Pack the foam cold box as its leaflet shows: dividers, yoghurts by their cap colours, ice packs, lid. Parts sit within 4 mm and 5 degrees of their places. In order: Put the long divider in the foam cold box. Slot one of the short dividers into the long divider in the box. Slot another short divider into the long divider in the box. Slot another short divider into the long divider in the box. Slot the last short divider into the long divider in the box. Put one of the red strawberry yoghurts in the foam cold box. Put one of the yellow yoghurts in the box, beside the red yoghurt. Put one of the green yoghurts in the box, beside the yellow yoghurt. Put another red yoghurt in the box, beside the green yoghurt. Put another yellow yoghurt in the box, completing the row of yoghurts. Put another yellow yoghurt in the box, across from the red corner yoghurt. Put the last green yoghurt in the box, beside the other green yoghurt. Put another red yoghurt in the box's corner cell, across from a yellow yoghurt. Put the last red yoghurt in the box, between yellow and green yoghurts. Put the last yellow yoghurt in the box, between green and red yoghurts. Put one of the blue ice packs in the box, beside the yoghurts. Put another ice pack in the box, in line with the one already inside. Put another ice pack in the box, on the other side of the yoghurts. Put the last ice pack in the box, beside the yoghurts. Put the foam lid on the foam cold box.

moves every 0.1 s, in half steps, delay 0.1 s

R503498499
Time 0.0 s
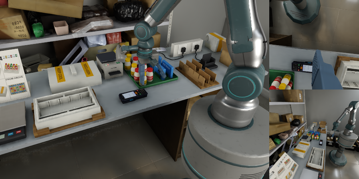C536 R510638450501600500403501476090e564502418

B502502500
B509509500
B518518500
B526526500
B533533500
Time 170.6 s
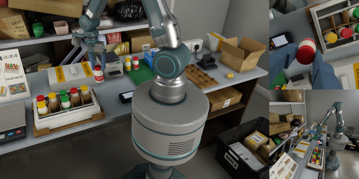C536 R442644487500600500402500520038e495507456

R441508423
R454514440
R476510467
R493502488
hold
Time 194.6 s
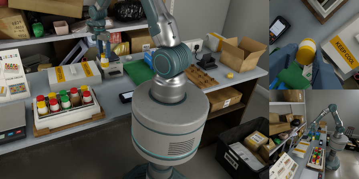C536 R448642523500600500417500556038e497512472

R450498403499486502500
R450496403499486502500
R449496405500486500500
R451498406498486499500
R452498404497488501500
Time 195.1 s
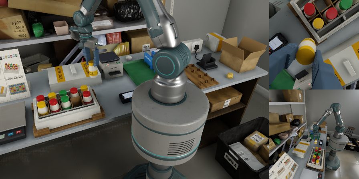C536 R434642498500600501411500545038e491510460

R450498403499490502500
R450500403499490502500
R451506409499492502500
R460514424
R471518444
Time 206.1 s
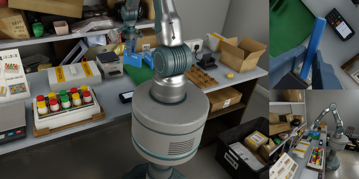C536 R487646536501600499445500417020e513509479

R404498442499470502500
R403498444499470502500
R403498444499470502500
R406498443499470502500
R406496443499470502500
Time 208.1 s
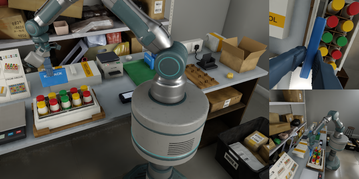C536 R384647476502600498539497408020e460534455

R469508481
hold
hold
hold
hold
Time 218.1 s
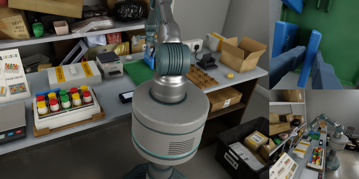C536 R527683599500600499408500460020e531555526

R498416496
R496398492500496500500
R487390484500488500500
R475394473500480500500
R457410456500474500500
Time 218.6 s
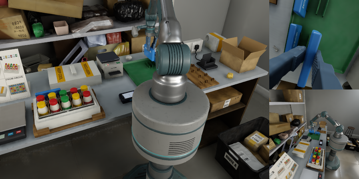C536 R525659597500600499411500455020e531538516

R442428439498472499500
R429454427498470499500
R422474423498468499500
R422490420497468501500
R422496420499468502500
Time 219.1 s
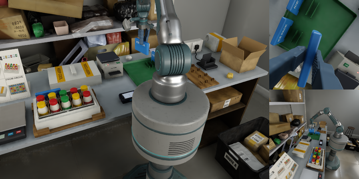C536 R508646580501600499427500432020e522524503

R422498420499466502500
R420496419499464502500
R420496419499464502500
R422496420497464501500
R422498420498464499500
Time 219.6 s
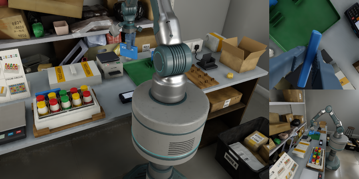C536 R487646559501600499453500412020e512517491

R422498420499464502500
R423496418499464502500
R424496419499464502500
R422496420497464501500
R422498420497466501500
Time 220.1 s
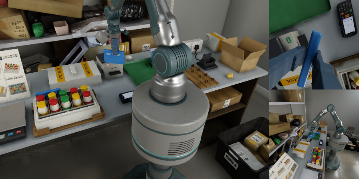C536 R465646537502600499485499401020e502514481

R422498420499466502500
R423496421499466502500
R423496421498468503500
R423496421498470503500
R422496420499470502500
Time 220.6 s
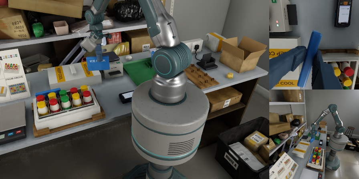C536 R444646516502600499516498401020e493514471

R422496420499472502500
R422500420499474502500
R426504423497478501500
R436508434497486501500
R452512450
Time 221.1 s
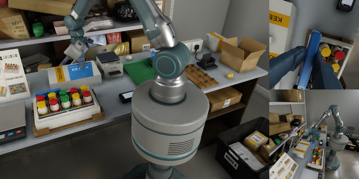C536 R423647495503600498539497408020e482517463

R474508470
hold
hold
R502496501501500503500
hold
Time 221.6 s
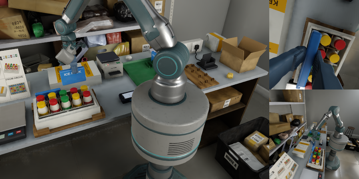C536 R418649491502600498540497408020e480518461

hold
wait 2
R504496501
hold
hold
R504496498
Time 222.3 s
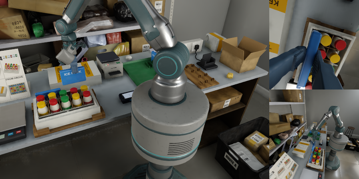C536 R418649491502600498540498408020e480518461

hold
hold
R501522498
R501548498
R501560498
R501554498
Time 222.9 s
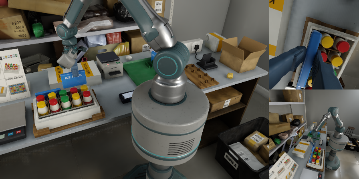C536 R418658491502600498540497408020e475522464

R504548498
R503546499
R503548499
R501548498
R501538498
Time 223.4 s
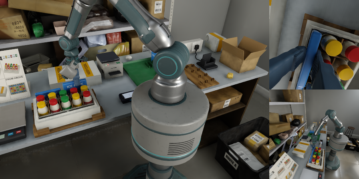C536 R418672491502600498540497408020e468530467

R504524498502500501510
R504508498
hold
R502498497
hold
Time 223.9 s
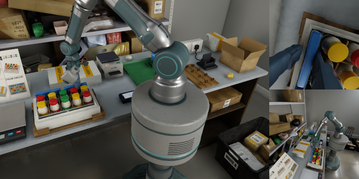C536 R418676490501600499540498408030e467532467

hold
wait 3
R503472499
R503442499
R509416501
R517408507500502500500
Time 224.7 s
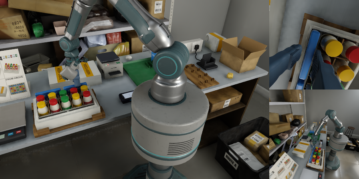C536 R419666491501600499540498408030e472526465

R546426524500510500500
R576454542498518499500
R592476550498524499500
R596488551501528498500
R596494551501532498500
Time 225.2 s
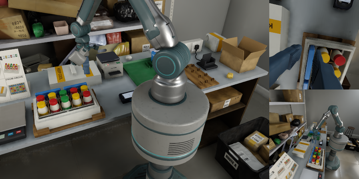C536 R437654501501600498524498403030e487515468

R596498551501532498503
R596498551501534498500
R596498551501536498500
R596498551501536498500
R596500551501536498500
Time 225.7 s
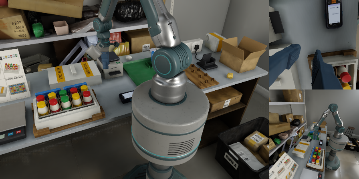C536 R463654515500600498492498400033e500512474

R593498551504536498500
R593498551504538498500
R594498550501538498500
R594500550501536498500
R593500551501536498500
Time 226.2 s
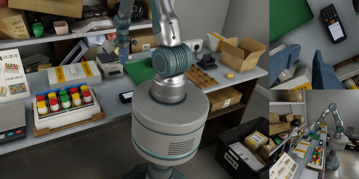C536 R487654528500600498459498409033e512511481

R592500550501538498500
R594498550501538498500
R596498551502536497500
R596498551502536497500
R595500553501536498500
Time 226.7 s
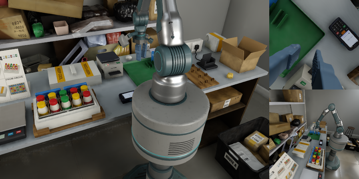C536 R512654542500600499430499428033e525512488

R597500554501534498500
R597500554501532498500
R596498551501530498500
R594502550502528497500
R593510551502526497500
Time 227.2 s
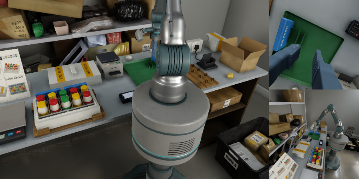C536 R537654556499600499412499452033e537516495

R590520552501520498500
R584538547501512498500
R572554540
R546562524
R521556512
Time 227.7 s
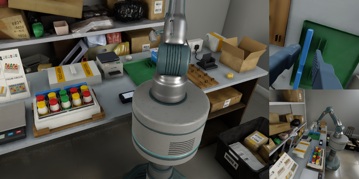C536 R558665567499600499408499461033e548527507

R506534502
R500510500
hold
hold
hold
hold
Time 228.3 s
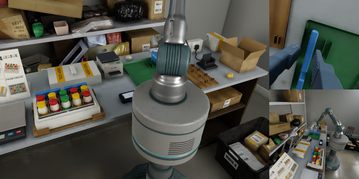C536 R559670568500600499408500461033e549530509

R497498498
R495498497
hold
hold
hold
R499512497
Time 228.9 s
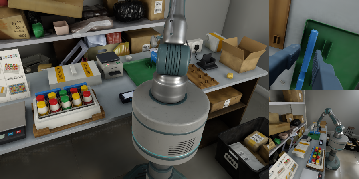C536 R558670568500600499408500460033e549530509

R499526497
R499538497
R498542499
R498538499
R499530497500500500481
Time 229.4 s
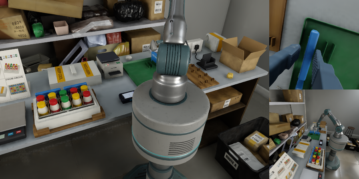C536 R558680568500600499408500461033e550537514

R501516498
R503502499
R503496499
hold
hold
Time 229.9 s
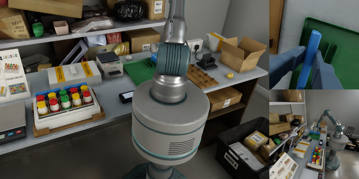C536 R559683568500600499408499460020e550538516

R499496497501500498490
hold
hold
hold
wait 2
R501494498500500500500
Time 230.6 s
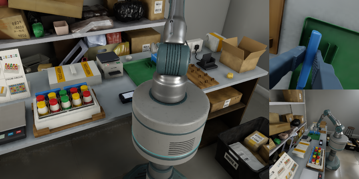C536 R559683568500600499408500460020e550538516

hold
hold
hold
R499474497
R499450497
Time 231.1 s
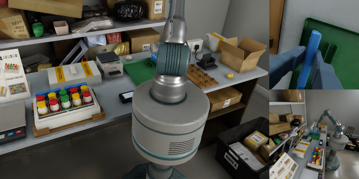C536 R559681568500600499408499460020e550537515

R497420498
R495402494501502498500
R485392487500508500500
R473396476500514500500
R454410464500518500500
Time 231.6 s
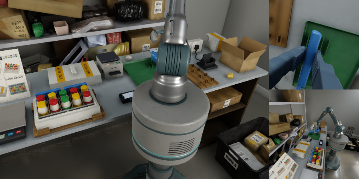C536 R556657566500600499406500465020e547522501

R436428452500520500500
R422452440500520500500
R416472435500520500500
R413488433499520502500
R413496433501522503500
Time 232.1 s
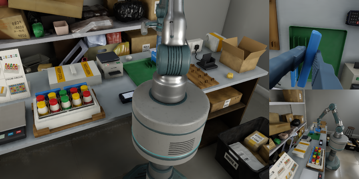C536 R536646551501600500401501484020e536510486

R413498433501524503500
R412496430499524502500
R411498432499524502500
R411498432501524503500
R411498432501524503500
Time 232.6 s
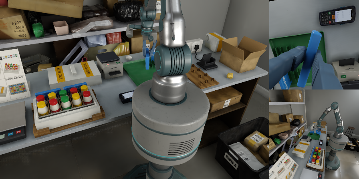C536 R512646533500600500400500507020e526505476

R412498430499526502500
R414498431499526502500
R413498433501526503500
R412498430501526503500
R411498432499526502500
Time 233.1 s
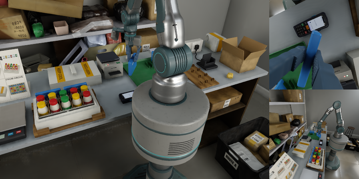C536 R486646513501600501406500533020e517503467

R413498433499526502500
R413498433499526502500
R414498431498526503500
R412496430499526504500
R414496431501526503500
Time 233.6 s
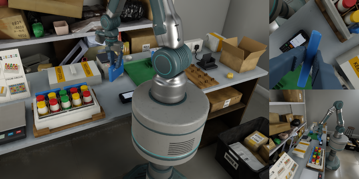C536 R465645497500600501415500553020e507504460

R414498431499526502500
R414498431499526502500
R413498433499524502500
R414498431498524503500
R414496431498524503500
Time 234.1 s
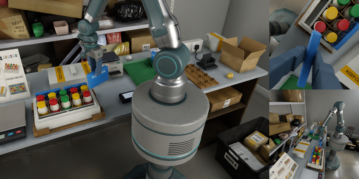C536 R442646480501600501430499572020e496506453

R414496431499524502500
R413496433499522502500
R414498431499522502500
R414498431499520502500
R414498431499520502500
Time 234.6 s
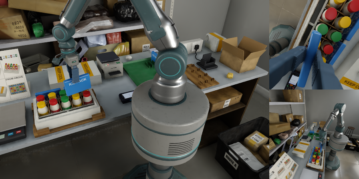C536 R418646462501600502447499585020e483512446

R414498431499520502500
R414500431499518502500
R417504434499514502500
R429510444499508502500
R446512458
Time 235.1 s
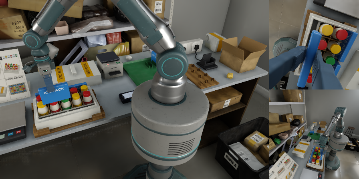C536 R396647445501600502460499591020e469522438

R473508476
hold
R503496499
hold
hold
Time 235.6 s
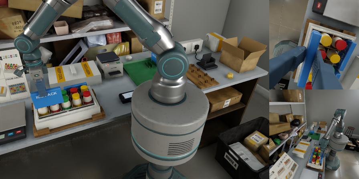C536 R392649442500600501460499592020e467524437

hold
hold
R504498501
hold
hold
hold
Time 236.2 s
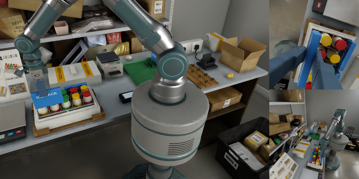C536 R392649442500600501460499591020e467524437

R504522498
R504548498
R503558499
R503552499
R503548499
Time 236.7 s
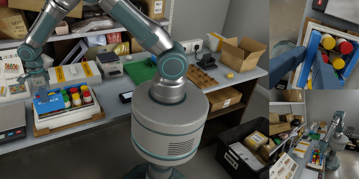C536 R392661442500600501460499591020e461529438

R503546499
R501548498
R501550498
R504538498
R503524499499500502510
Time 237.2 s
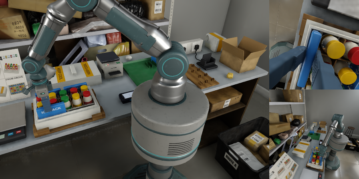C536 R392674442500600501460499591020e455537438

hold
R502500501
hold
hold
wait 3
R501470498
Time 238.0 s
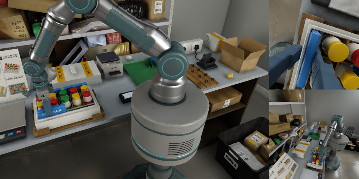C536 R392676443500600501460499591030e454538438

R503440499
R506412502
R515404510
R534420535501494498500
R556450563501488498500
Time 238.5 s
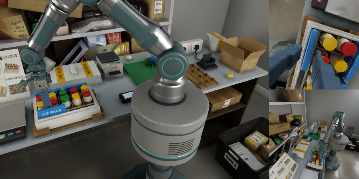C536 R394658444499600501459499591030e465525440

R570474579500484500500
R573488581500482500500
R573494581501480498500
R573498581501478498503
R575498582501478498503
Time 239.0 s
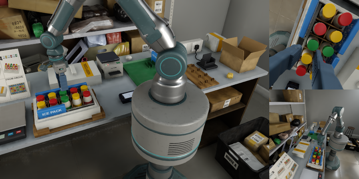C536 R412653466499600500444499583030e477517450

R575498582501478498500
R575498582501476498500
R573498581501476498500
R573498581501476498500
R575498582503474499500
